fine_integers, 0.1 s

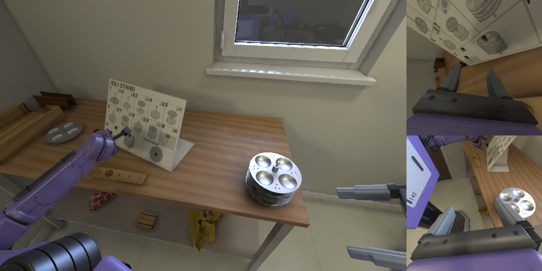R 364 -140 1091, -5 83 -56, 98 14 12, 94. L 420 622 922, 54 63 -56, -26 -50 -82, 58. Base. Head 27 41. Camera 125 38 1412, 67 34 -66, 45 -89 0
36390,-14036,109142,-14648,-18054,-9089,9400,42002,62167,92205,-21089,6304,-4732,5850,0,0,0,4688,7218

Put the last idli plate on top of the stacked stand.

36402,-14025,109136,-14651,-18056,-9088,9400,40392,69628,91276,-19899,5699,-4297,5850,0,0,-1,4688,7218
